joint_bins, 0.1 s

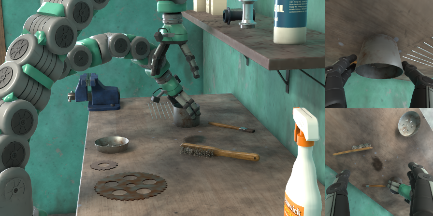R joints 4 13 2 9 -5 35 -97, 672 -306 1114, 0 -3 -100, 1 100 -3, 126, tips 0 -75 146, 12 74 146, -12 74 147. L joints -42 26 10 0 -1 22 -96, 886 -209 932, 50 -25 -83, 45 89 0, 100, tips 0 59 145, 12 -57 147, -12 -58 147. Camera -682 -1196 1423, 80 55 -25, 57 -82 -2

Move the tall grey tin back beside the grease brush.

128 128 128 128 128 128 128 255 128 128 128 128 128 128 128 128 128 127 126 129 130 126 127 128 216 128 131 128 128 124 128 128 124 128
